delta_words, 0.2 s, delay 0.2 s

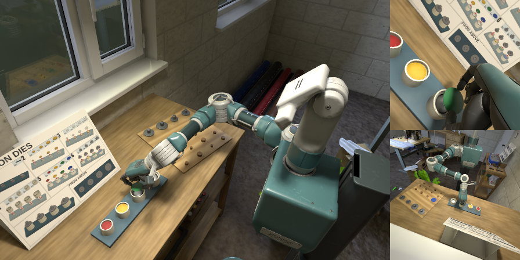R -166 817 612, 0 100 -1, -98 0 21, 24, tips 17 20 106, 17 74 107, 6 44 64, -10 42 57, -22 41 52. Base. Camera 889, 4 65 76, 100 -6 0

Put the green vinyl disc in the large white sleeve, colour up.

R left 1 down 16 near 1 tipaway 0 close 15t500503499i501496499m500500500r500500500l500500500 B500500500
